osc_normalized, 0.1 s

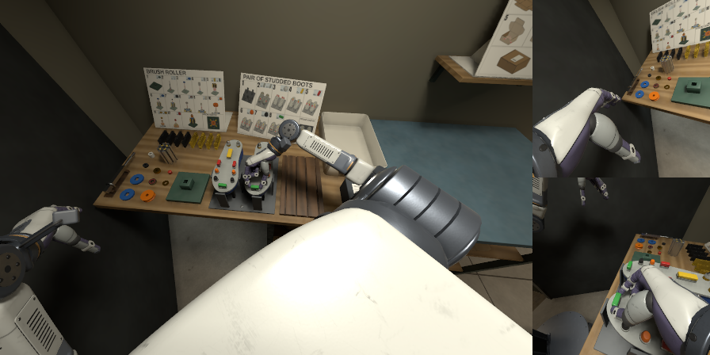R 404 -239 135, -39 43 -82, 71 71 4, 14, tips 16 26 124, 15 66 125, 7 45 63, -10 42 56, -22 42 50. L 496 197 253, 18 -9 -98, -98 -8 -18, 96, tips 15 12 123, 21 -106 124, 4 -106 125, -13 -107 122, -28 -104 102. Base. Head -40 54. Camera 106 -46 671, 45 -37 -81, -64 -77 0

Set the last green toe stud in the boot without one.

[0.000, 0.000, 0.011, 0.000, 0.000, 0.000, 1.00, 0.000, 0.000, 0.000, 0.000, 0.000, 0.000, 0.000, 0.000, 0.000, 0.000, 0.000, 0.000, 0.000, 0.000, 0.000, 0.000, 0.000, 0.000, 0.000, 0.000, 0.000, -1.00, 0.000, 0.000, 0.000, 0.000, 0.000, 0.000, 0.000, 0.000, 0.000, 0.000, 0.000, 0.000, 0.000, 0.000, 0.000, 0.000, 0.000, 0.000, 0.000, 0.000]
